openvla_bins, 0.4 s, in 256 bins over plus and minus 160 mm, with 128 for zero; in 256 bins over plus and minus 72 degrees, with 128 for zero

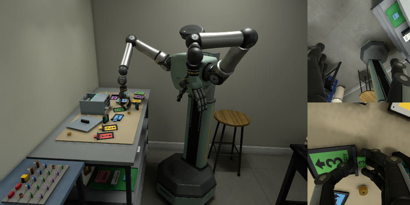R -232 36 1686, 8 91 41, 95 -19 23, 21, tips 0 -18 144, 23 12 144, 0 21 147, -23 11 144. L 182 4 1005, -2 92 39, -66 -30 68, 126, tips 0 76 145, 23 -74 147, 0 -74 147, -23 -74 147. Base. Camera 718, 2 -92 -39

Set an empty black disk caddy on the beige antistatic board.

128 129 129 128 128 128 46 128 121 131 128 129 128 128 140 132 128 129 128 128 128 128 128 128 128 255 128 128 128 128 128 128 128 128 128 128 128 128 128 128 128
